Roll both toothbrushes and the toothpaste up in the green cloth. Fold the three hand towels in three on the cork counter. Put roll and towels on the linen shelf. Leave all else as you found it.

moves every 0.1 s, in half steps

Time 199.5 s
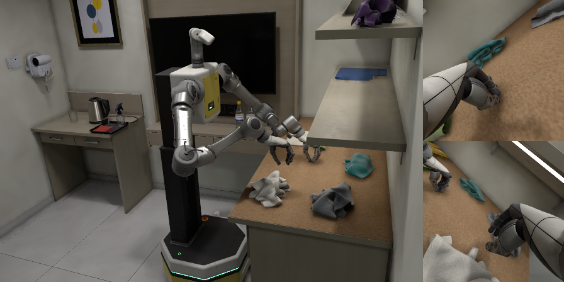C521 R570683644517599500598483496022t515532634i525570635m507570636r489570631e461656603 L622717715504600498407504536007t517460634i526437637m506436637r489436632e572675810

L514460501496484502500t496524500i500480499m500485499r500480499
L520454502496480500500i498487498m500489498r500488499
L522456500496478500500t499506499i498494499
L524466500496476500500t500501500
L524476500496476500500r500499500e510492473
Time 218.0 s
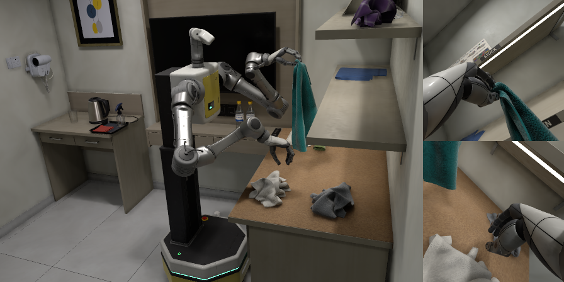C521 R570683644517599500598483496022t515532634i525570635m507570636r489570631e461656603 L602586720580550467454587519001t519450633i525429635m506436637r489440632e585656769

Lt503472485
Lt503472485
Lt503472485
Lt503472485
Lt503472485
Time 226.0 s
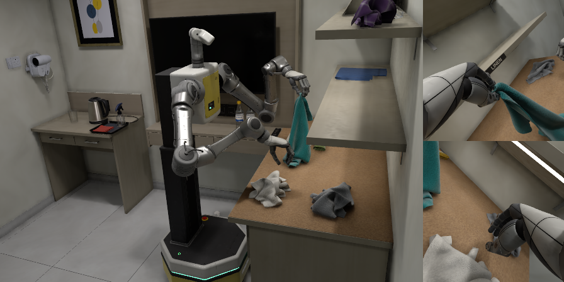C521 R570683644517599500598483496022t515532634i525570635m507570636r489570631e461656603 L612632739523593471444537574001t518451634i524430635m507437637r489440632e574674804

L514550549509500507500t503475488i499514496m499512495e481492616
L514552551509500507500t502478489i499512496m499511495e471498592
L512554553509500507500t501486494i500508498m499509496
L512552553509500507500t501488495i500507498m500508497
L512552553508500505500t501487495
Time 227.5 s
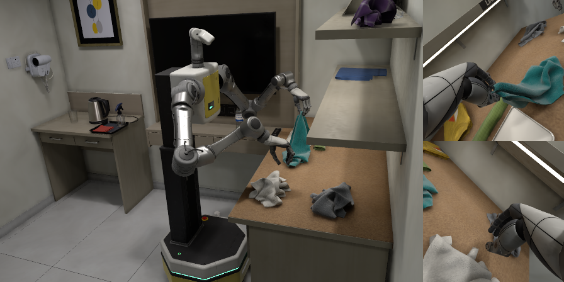C521 R570683644517599499598483496022t515532634i525570635m507570636r489570631e461656603 L623670779508599490438513577003t518452634i525430635m507437637r489440632e550679842

L512536549506492504500t501486494
L509532545504492504500t501486494
L509526537504494502500t501486494
L506518528504494502500t501486494
L503510518t501486495
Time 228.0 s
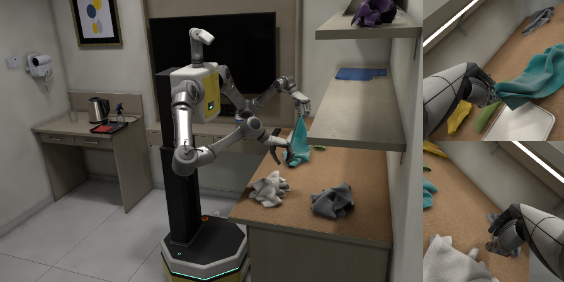C521 R571683644517599499598483496022t515532634i525570635m507570636r489570631e461656603 L625677789506600494433509574003t518453634i525430635m507438637r489440632e545679847

L501504508t501486495
Lt501486495
Lt501486494
Lt501486494
Lt501486494
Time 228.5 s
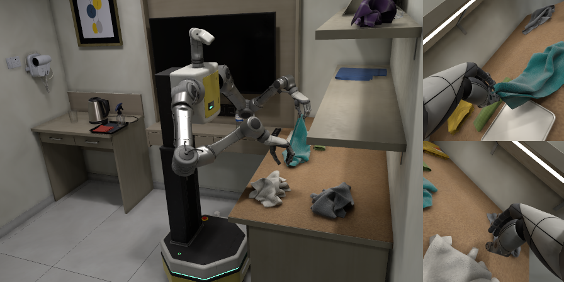C521 R571683644517599499598483496022t515532634i525570635m507570636r489570631e461656603 L626678790506600494433508574003t518453634i525430635m507438637r489440632e544679847

Lt501486495
L496498498t501486495
Lt501486495
Lt501486494
Lt501486494
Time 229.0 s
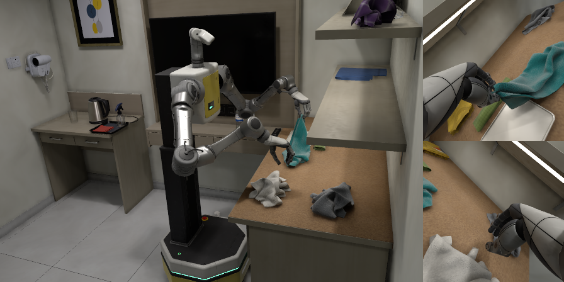C521 R571683644517599499598483496022t515532634i525570635m507570636r489570631e461656603 L625678789506600494433508574003t518453634i525430635m507437637r489440632e544679847

Lt501486494
Lt501486495
Lt501486495
Lt501485495
Lt501486494
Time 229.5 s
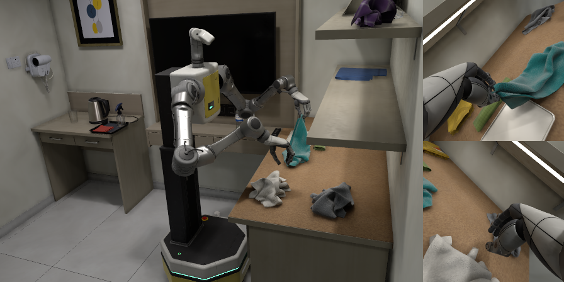C521 R571683644517599499598483496022t515532634i525570635m507570636r489570631e461656603 L625678789506600494433508574003t518452634i525430635m507437637r489440632e544679847

Lt501486494
Lt501486494
R498500504t500497500i500502500m500503500r500503500 Lt501486494
R501502510t499494500i500506500m500506500r500506500 Lt501486495
R506504522500498502500t499491500i500509500m500509500r500509500 Lt501486495
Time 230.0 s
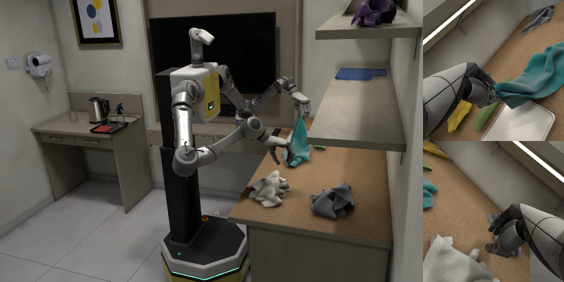C521 R571683645517599499598483496031t515527634i525574635m507574636r489575631e462657603 L625678789506600494433508574003t518453634i525430635m507438637r489440632e544679847

R511508537500496504500t498490500i500510500m500510500r500510500 Lt501486495
R516514551498494506500 Lt501486494
R521518563498494506500 Lt501486494
R523520570500492506500 Lt501486494
R524522576500492506500 L498498500t501486495
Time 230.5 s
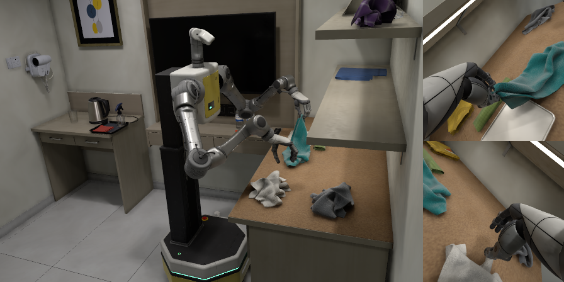C521 R576688660512599500599488501047t513519634i525582635m507583636r489583631e474663608 L625678789506600494433508574003t518453634i525430635m507438637r489440632e544679847

R524524578500492506500 Lt501486495
R526524578500492506500 Lt501485495
R526524576500494506500 Lt501486494
R523522570500494506500 Lt501486494
R521520565500494506500 Lt501486494
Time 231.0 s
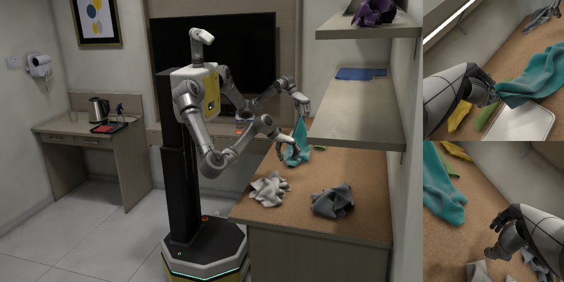C521 R583694679506600500600494507047t513519634i525582635m507583636r489583631e490671620 L625678789506600494433508574003t518453634i525430635m507438637r489440632e544679847

R518520557 Lt501486494
R518522553500496502500e541512535 Lt501486495
R518524553500496502500e539510533 Lt501486495
R520524553500496504500e539510537 Lt501486495
R520524553e533512542 Lt501486494
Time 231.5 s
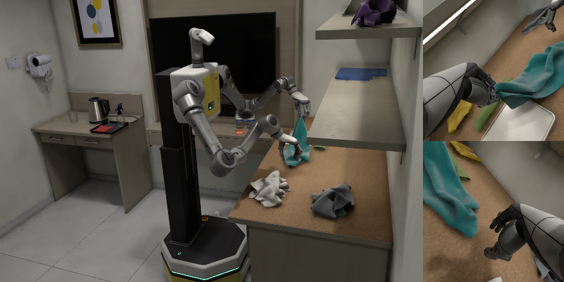C521 R588701693502600500599498510047t513519634i525582635m507583636r489583631e500674629 L625678789506600494433508574003t518453634i525430635m507437637r489440632e544679847

R518524551500498502500 Lt501486494
R516524549500496502500 Lt501486494
R515522543 Lt501486495
R513518537500498500500 Lt501486495
R508514529500498500500 Lt501485495
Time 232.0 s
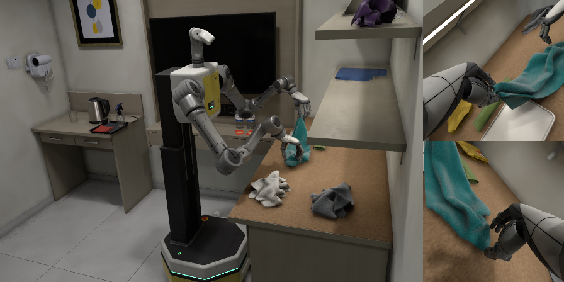C521 R593707705500600500599500513047t513519634i525582635m507583636r489583631e507677639 L625678789506600494433508574003t518453634i525430635m507437637r489440632e544679847

R505508520 Lt501486494
R503504512 Lt501486494
R500502504500500500500 Lt501486494
Lt501486494
Lt501486495
Lt501486495
Lt501486495
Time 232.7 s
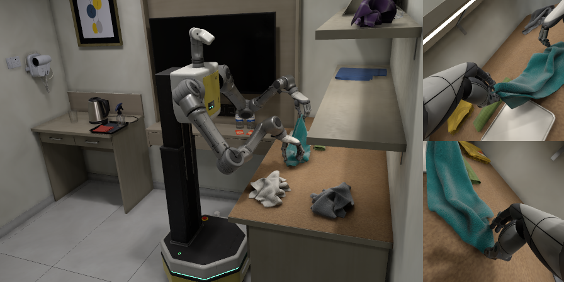C521 R594708707500600500599500513047t513519634i525582635m507583636r489583631e509678641 L625678789506600494433508574003t518453634i525430635m507437637r489440632e544679847

R498502500 Lt501486494
R496508500500502498500 Lt501486494
R494514498 Lt501486494
R494518498500504498500 Lt501486495
R494520498502504498500 Lt501486495
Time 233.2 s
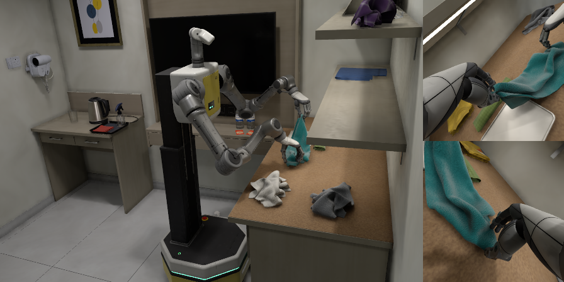C521 R593711707501600500599499512047t513519634i525583635m507583636r489583631e507679642 L625678789506600494433508574003t518453634i525430635m507438637r489440632e544679847

R494522500502504496500 Lt501485495
R494522498500504496500 Lt501486494
R494518498500504498500 Lt501486494
R496512498 Lt501486494
R498508498500502498500 Lt501486494
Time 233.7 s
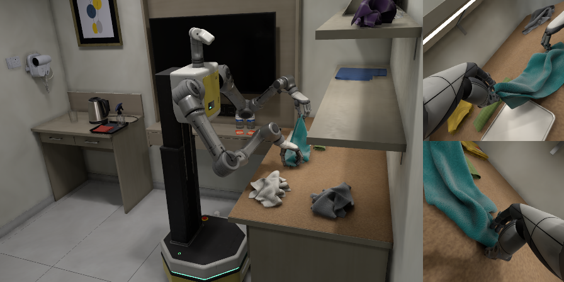C521 R592716707503600500600497508048t513519634i525583635m507583636r489583631e504682644 L625678789506600494433509574003t518453634i525430635m507438637r489440632e544679847

Lt501486495
Lt501486495
Lt501486495
Lt501486494
Ri499501500 Lt501486494
Lt501486494
Rm499500499 Lt501486495
R496504498 Lt501486495
Lt501485495
Lt501486494
Rm501500501 Lt501486494
Lt501486494
R498504498 Lt501486494
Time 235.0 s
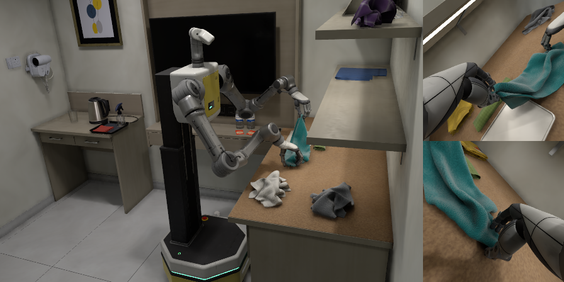C521 R592716708504600500600496508048t513519634i524583635m506583635r489583631e503683644 L625678789506600494433509574003t518453634i525430635m507438637r489440632e544679847

Ri500501501 Lt501486495
Lt501486495
Ri501501501 Lt501486495
Lt501486494
Lt501486494
Rt501504500i500496500m500497500r500497500 Lt501486494
Rt501506500i500493500m500495500r500495500 Lt501486495
Rm500495500r500495500 Lt501486495
Rt501505500i500492499m500494500r500495500 Lt501485495
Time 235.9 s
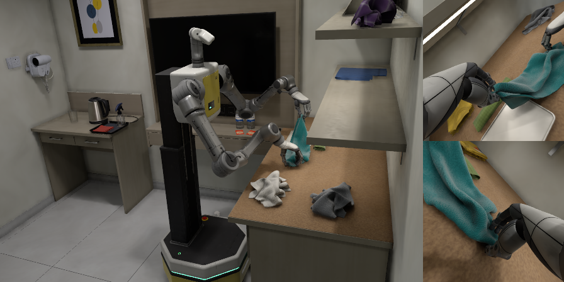C521 R593716707505600500600495508039t514524634i525580636m507578636r489578631e503683644 L625678789506600494433508574003t518453634i525430635m507437637r489440632e544679847

Rt501505500i500497499m500494500r500495500 Lt501486494
R494504498m500494500r500495500 Lt501486494
Rt501505500m500494500r500495500 Lt501486494
Rt501505500i500499500m500493499r500495500 Lt501486494
Rt501505500m500493499r500495500 Lt501486495
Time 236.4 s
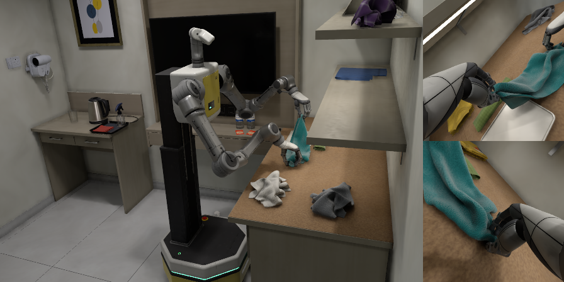C521 R593716708505600500600495508029t515530634i525578636m507573636r489571632e503683644 L625678789506600494433508574003t518453634i525430635m507438637r489440632e544679847

Rt501504500m500493499r500495500 Lt501486495
Rt501505500m499493499r500494500 Lt501486495
R496506498t501505500m499498499r500494500 Lt501486494
Rt501505500r500494500 Lt501486494
R496504496t501506500r500494500 Lt501486494
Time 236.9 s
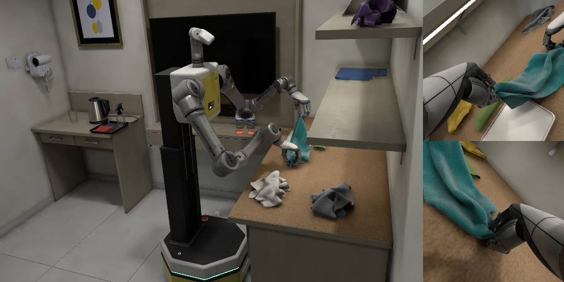C521 R593716708505600500600495508021t516537635i525578636m506570636r489561632e503683644 L625678789506600494433509574003t518453634i525430635m507438637r489440632e544679847

Rt501506500r500494500 Lt501486495
Rt501506500r500494500 Lt501486495
Rt501507499r500494500 Lt501486495
Rt501507499 Lt501486494
R496506498t501507499 Lt501486494
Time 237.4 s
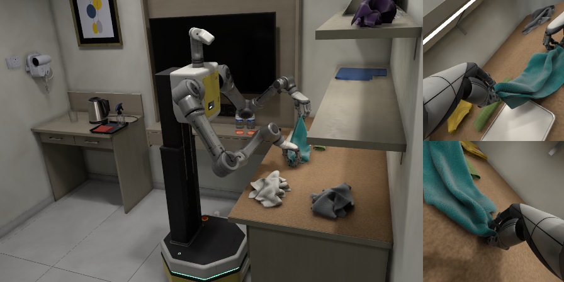C521 R593716707505600500600496508015t517543635i525578636m506571636r489552632e503682644 L625678789506600494433509574003t518453634i525430635m507437637r489440632e544679847

Rt501507500 Lt501486494
R496504498t501504499i500498500r500512500 Lt501486495
Rt501509497i500494499m500496499r500515500 Lt501486495
Rt501513495i499492499m500494499 Lt501485495
Rt501512495m500494498 Lt501486494
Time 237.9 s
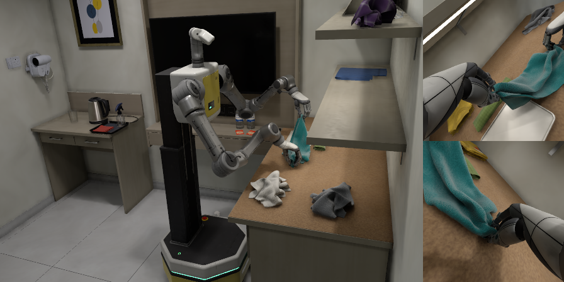C521 R593716707505600500600495508010t518547635i525576635m506571636r489566632e503683644 L625678789506600494433508574003t518452634i525430635m507437637r489440632e544679847

Rt501511496 Lt501486494
Rt501510496 Lt501486494
Rt501510497 Lt501486494
R498506498t501510497 Lt501486495
Rt501510497 Lt501486495
Rt501510496 Lt501486495
R498504498t501510496 Lt501486494
Rt501510496 Lt501486494
Rt501510496 Lt501486494
R498504498t501511496 Lt501486495
Rt501511496 Lt501486495
Rt501511497 Lt501485495
R500506498t501511497 Lt501486494
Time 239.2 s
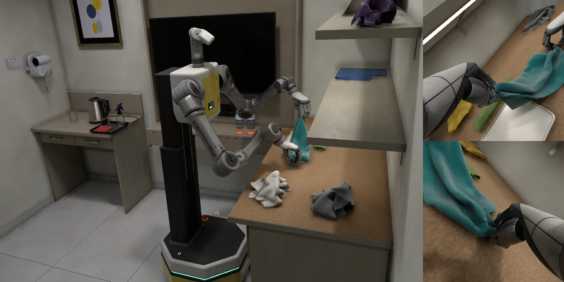C521 R593716708504600500600496508009t518547635i525575635m506570635r489567632e503682644 L625678789506600494433509574003t518453634i525430635m507437637r489440632e544679847

R500504498t501511496 Lt501486494
Rt501511496 Lt501486494
Rt501511496 Lt501486494
Rt501511496 Lt501486495
Rt501511496i500496499 Lt501486495
Rt501511496 Lt501486495
Rt501511496 Lt501486494
Rt501511496 Lt501486494
Rt501511496 Lt501486494
Rt501511496 Lt501486495
R498502498t501511496 Lt501486495
Rt501511496 Lt501486495
R498504498t501511496 Lt501486494
Rt501511496 Lt501486494
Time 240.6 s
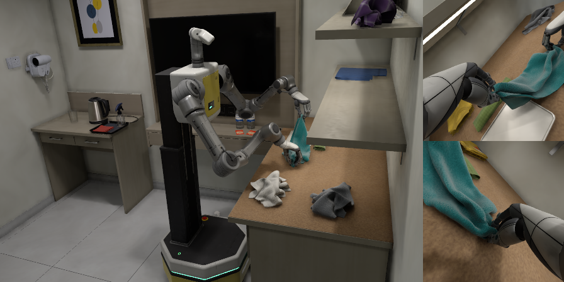C521 R594716708504600500600496508009t518547635i525574635m506570635r489567632e504682644 L625678789506600494433509574003t518453634i525430635m507438637r489440632e544679847

Rt501511496 Lt501486494
Rt501511496 Lt501486495
Rt501511496 Lt501486495
Rt501511496 Lt501485495
Rt501511496 Lt501486494
Rt501511496 Lt501486494
Rt501511496 Lt501486494
Rt501511496 Lt501486494
Rt501511496 Lt501486495
Rt502517493i499493498m500493498 Lt501486495
Rt503527488i499487497m500490497 Lt501486495
R498502498t504532484i498484496m500488496 Lt501486494
Rt504531484 Lt501486494
R496500498t504530484 Lt501486494
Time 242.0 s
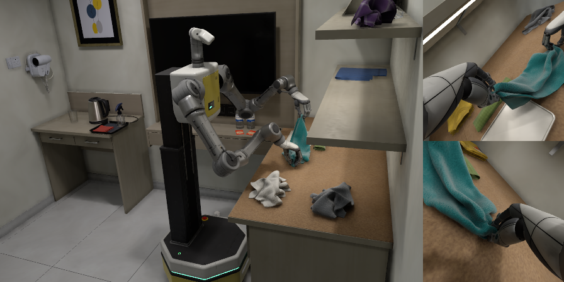C521 R594716708504600500600496508005t518550634i525572635m506569635r489567632e504682644 L625678789506600494433509574003t518453634i525430635m507438637r489440632e544679847

Rt504530484 Lt501486495
R498498496t503529484 Lt501486495
R498496496t503529485 Lt501485495
R496490496t503529485 Lt501486494
R494482494t503529485i499486496 Lt501486494
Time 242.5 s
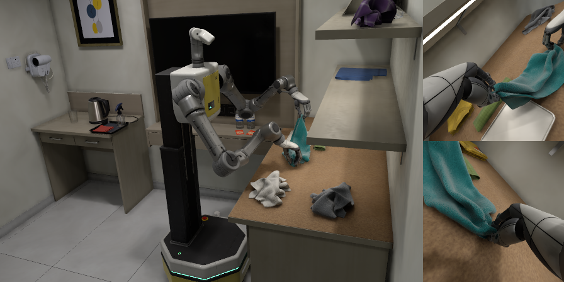C521 R593715707504600500600496508003t519551634i524571634m506569635r489567632e504682644 L625678789506600494433508574003t518453634i525430635m507437637r489440632e544679847

R493472492t503529485 Lt501486494
R491466491t503529485 Lt501486494
R491464491t503529485r500499500 Lt501486495
R489466491t503529485 Lt501486495
R491470491t503529485 Lt501486495
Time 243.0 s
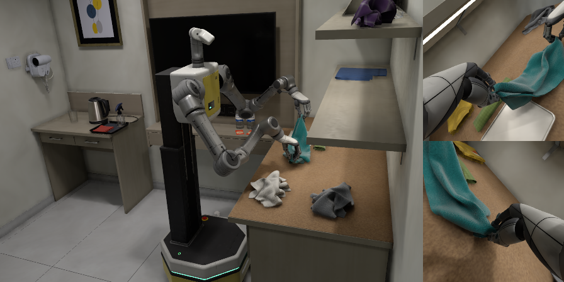C521 R591707705504600500600496508002t519551634i525571635m506568635r489566632e505680642 L625678789506600494433508574003t518453634i525430635m507437637r489440632e544679847

R493476492t503529485 Lt501486494
R494484494t503529485 Lt501486494
Rt503529485 Lt501486494
Rt503529485 Lt501486495
Rt503529485i498486496 Lt501486495
R498498500t503529485 Lt501486495
Rt503529485m500489496 Lt501486494
Rt503529485 Lt501486494
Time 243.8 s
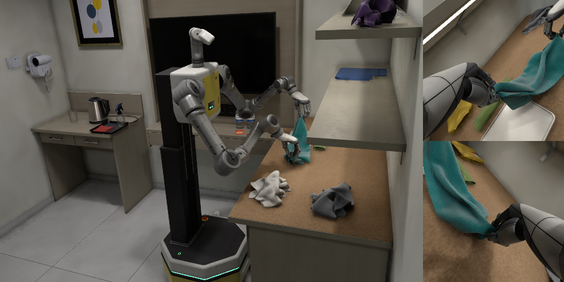C521 R591704704504600500600496508002t519551634i525571635m506569635r489566632e505679641 L625678789506600494433508574003t518453634i525430635m507437637r489440632e544679847

Rt503529485 Lt501486494
Rt503529485 Lt501486495
R498496496t503529485 L498494498t501486495e505504492
R496490494t503529485 L498492496t501485495
R495480488500502498500t503529485 L495486492498498500500t501486494
R493470484502506496500t503529485 L493480490498496498500t501486494
R490460479502508496500t503529485e501490484 L493474486498494498500t501486494
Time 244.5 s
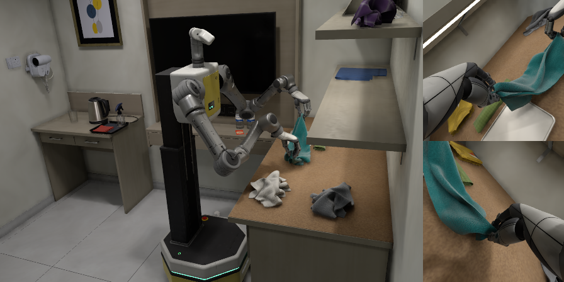C521 R590701703505600500600495506002t519551634i525571635m507569636r489566632e505679639 L625676788506600493432509573003t518453634i525430635m507437637r489440632e545679846

R488452473500508496500t503529485 L495470484498494498500t501486494
R488444469500508494500t503529484i498485495 L495466480498492498500t501486495
R485438467500510494500t503529484 L493462481498492496500t501486495
R485434465500510494500t503529484 L492458479498492496500t501485495
R485434463500510494500t503529485 L492456477496492496500t501486494
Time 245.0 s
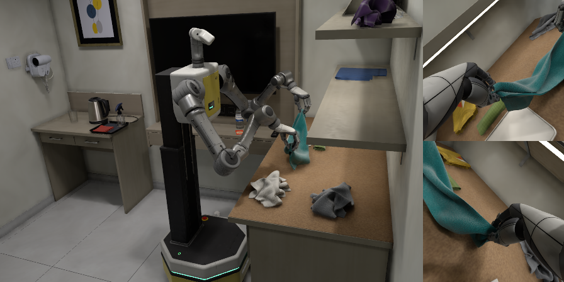C521 R588687695510600500599490498002t519551634i525571635m507569636r489566632e504676634 L624667784509599491427513568003t518453634i525430635m507437637r489440632e549678843

R485434463499512492500t503529485 L492456477496492498500t501486494
R485434463499512492500t503529485e506480479 L492456477498490496500t501486494
R485436465500510494500t503529485e508476479 L492458479498490496500t501486494
R487438467500510494500t503529485e511476481 L492460477498492496500t501486494
R490442471500510494500t503529485 L492460477498492496500t501485494
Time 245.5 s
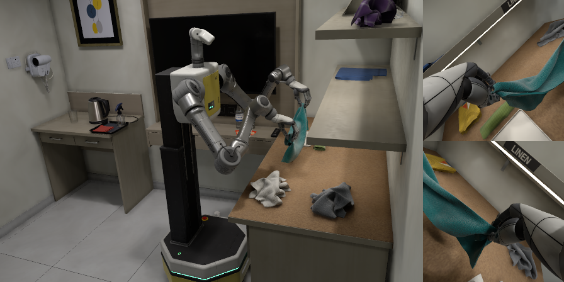C521 R585672686515599499598484490002t519552634i525571635m507569636r489566632e506671629 L623658778513599490423516561003t518453634i525430635m507437637r489440632e556676839

R490442471500510494500t503528484 L492460477496492496500t501485495
R489440467498510494500t503528484 L492458475496490496500t501485495
R489436467497512492500t503528485 L492456473496490494500t501485494
R489434465497512492500t503528485 L492452471497490492500t501486494m499508496e536470495
R489432465497512492500t503528485 L492450469495488492500t501486494e538464501
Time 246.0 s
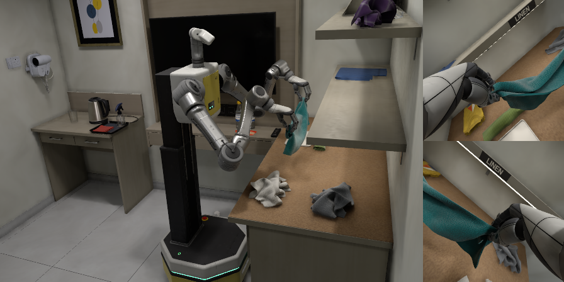C521 R583655677522597496595478480002t519552633i525571635m507569636r489566632e509665626 L622646771518598488418522554003t518453634i525430635m507437637r489440632e564672836

R489432465497512492500t503528485 L489450467495488492500t501486494e542460499
R489432465497512492500t503528485 L489450467496488494500t501486495e544456499
R491432465497512492500t503528485 L491450467496488494500t501486495e542448505
R491434467497512492500t503528485e518452477 L492452469495488492500t501485495e541458491
R492440471498512494500t503528485e511434459 L492458471497490492500t501486494e538488451
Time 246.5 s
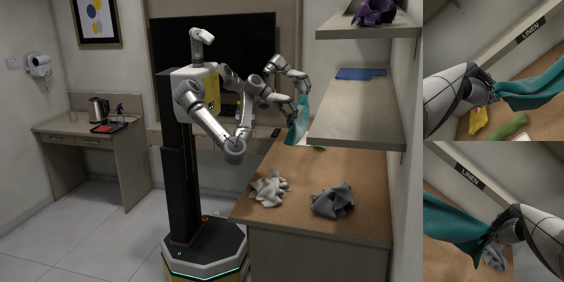C521 R582638668528596491591471471002t519552633i525571635m507569636r489566632e514656622 L621634763526596487415529543003t518452634i525430635m507436637r489440632e575661836

R492446471498510494500t503528485e502424450 L492462473498492494500t501486494e534510417
R494452474498508494500t503528485e497428454 L492464475498492494500t501486494e528510418
R494460478500508496500t503528485e495442464 L492470479498492496500t501486495e523502438
R495468484500506496500t503528485e496458476 L493476484498494496500t501486495
R495478490t503528485e497476488 L495484492t501486495
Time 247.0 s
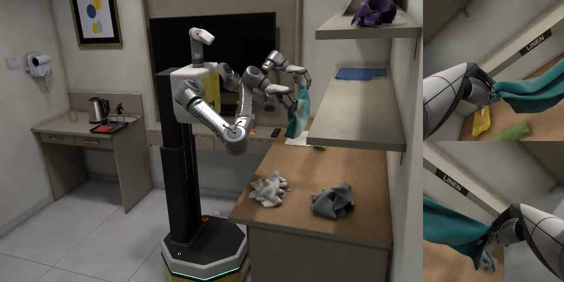C521 R581627662531594488587467465002t519552633i525571635m507569636r489566632e514640612 L620626757531594486413534537003t518452634i525430635m507436637r489440632e581661819

R496488496500502498500t503528485e497488492 L498490496500498498500t501486495
R498494500t503528485e500494498 Lt501486494
Rt503528485 L498498500t501486494
Rt503528485 Lt501486495
Rt503528485 Lt501486495
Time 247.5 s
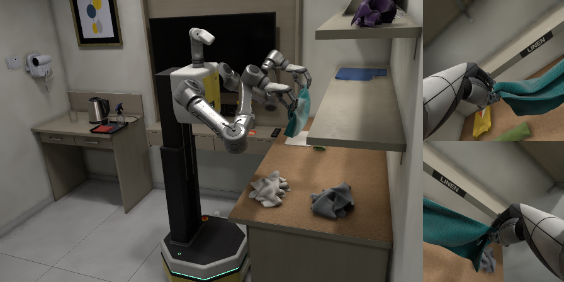C521 R581625662532594487587466464002t519552633i525571635m507569636r489566632e514638611 L620625756531594486413534536003t518453634i525430635m507436637r489440632e582660819

Rt503528485 Lt501486495
Rt503528485 Lt501486494
Rt503528485 Lt501486494
Rt503528485 Lt501486495
Rt503528485 Lt501486495
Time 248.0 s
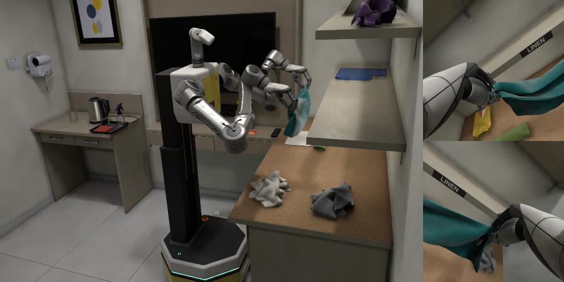C521 R581626662532594487587466464002t519552633i525571635m507569636r489566632e514638611 L620625756531594486413534536003t518452634i525430635m507436637r489440632e582660819

Rt503528485 Lt501486495
Rt503528485 Lt501486494
Rt503528485 Lt501486494
Rt503528485 Lt501486495
Rt503528485 Lt501486495
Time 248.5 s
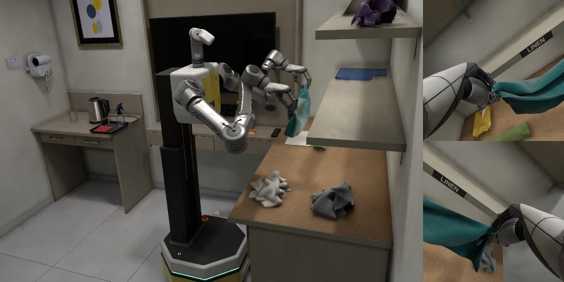C521 R581626662532594487587466464002t519552633i525571635m507569636r489566632e514638611 L620625756531594486413534536003t518452634i525430635m507436637r489440632e582660819

Rt503528485 Lt501486495
Rt503528485 Lt501486494
Rt503528485 Lt501486494
Rt503528485 Lt501486495
Rt503528485 Lt501486495
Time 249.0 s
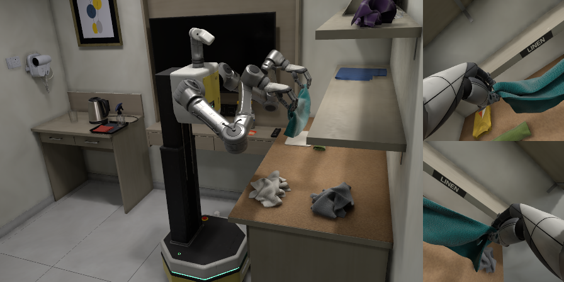C521 R581626662532594487587466464002t519552633i525571635m507569636r489566632e514638611 L620625756531594486413534536003t518452634i525430635m507436637r489440632e582660819

Rt503528485 Lt501486495
Rt503528485 Lt501486494
Rt503528485 Lt501486494
R498500502t503528485 L498498502t501486494e499496510
R500502504t503528485 L500500506t501486495e498492520
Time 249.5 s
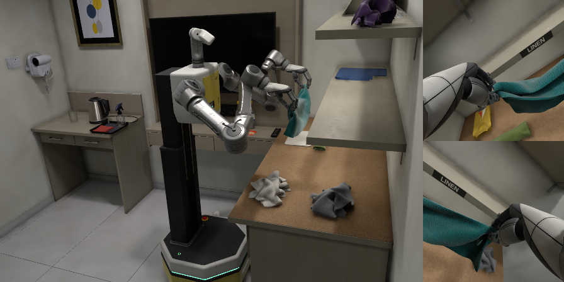C521 R581626662532594487587466464002t519552633i525571635m507569636r489566632e514638611 L620625756531594486413534536003t518452634i525430635m507436637r489440632e582660819

R505504512t503528485e506494502 L507502510t501486495e496492530
R513508517500500502500t503528485e508480497 L511506515t501486495e493494537
R520514523t503528485e512480499 L516508521t501486494e487490547
R522520526502500502500t503528485e517494511 L520510527500500500500t501486494e482486557
R524522530502500502500t503528485 L524512528t501486495e480488556
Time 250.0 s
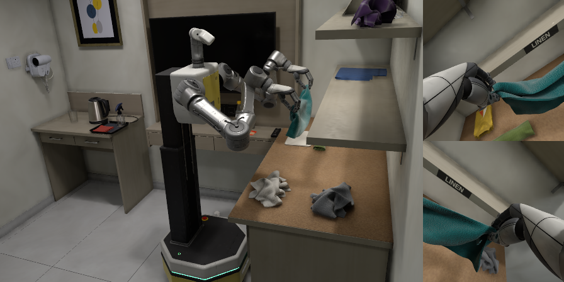C521 R585629666530595488587467464002t519552633i525571635m507569636r489566632e517635612 L624627761531594487413534536003t518452634i525430635m507436637r489440632e580658830

R529526534502500502500t503528485 L524514530500500502500t502483493i498509498m500510496e479498542
R531528534502500504500t503528485 L524518528t502479491i498511497m499511495
R531530534t503528485 L524518528t503476489i498513496
R529530534502500502500t503528485 L524518526t503473487i498514495m499513494
R526532532502500502500t503528485 L522520526500498500500t503471486i498516495
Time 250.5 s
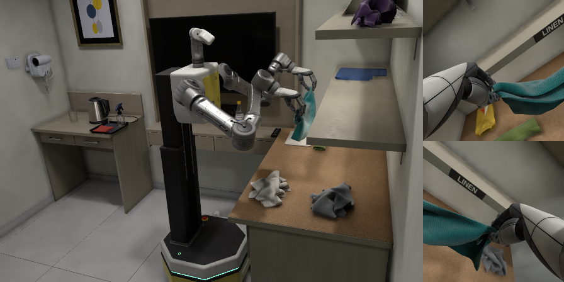C521 R593637675527596489588471464002t519552633i525571635m507569636r489566632e524639619 L631632768530595487413533536002t518452634i525430635m506436637r489440632e574659839

R522532528502500504500t503528485 L518520523500498502500t504470484i498516494m500514493
R518532525502500504500t503528485 L513520517t504470484
R514532521502500504500t503528485 L507520510502500500500t504470484
R507532518t503528485 L502518504502500500500t503470485
R503532514502500502500t503528485 L498520500502500502500t503470485
